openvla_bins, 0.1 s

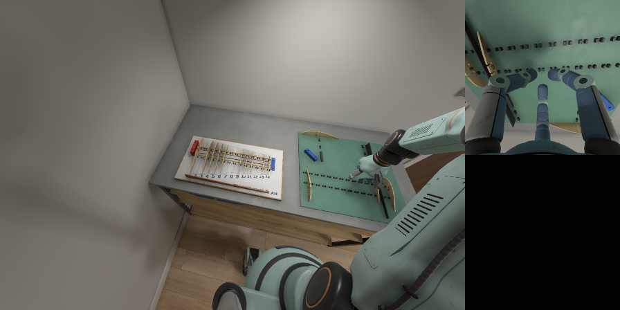R 566 100 703, 8 54 84, -67 -59 44, 20, tips 0 -18 147, 16 9 146, -15 9 147. Base. Camera 737, 0 -54 -84

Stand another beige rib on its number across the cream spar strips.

151 132 126 127 116 112 37 128 128 128 128 128 128 128 128 128 128 128 128
